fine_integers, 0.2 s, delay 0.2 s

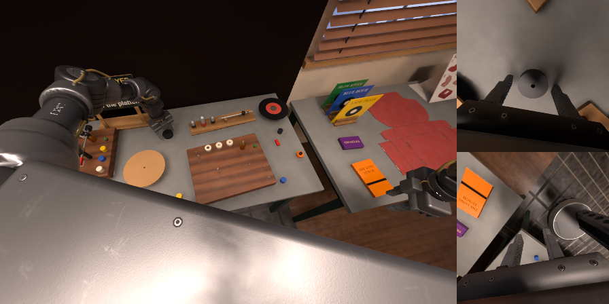R 348 -430 252, 0 0 -100, -99 17 0, 39. L 546 471 21, -1 0 -100, 85 -53 -1, 75. Base. Camera 114 16 752, 47 12 -87, 25 -97 0
34770,-42955,25195,-20251,24003,44,3881,54600,47065,2132,-27403,-15254,107,7468,0,0,0

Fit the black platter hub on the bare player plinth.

34755,-42971,25194,-20248,24003,41,3881,54565,46956,1652,-27411,-15256,91,3761,1,0,-2
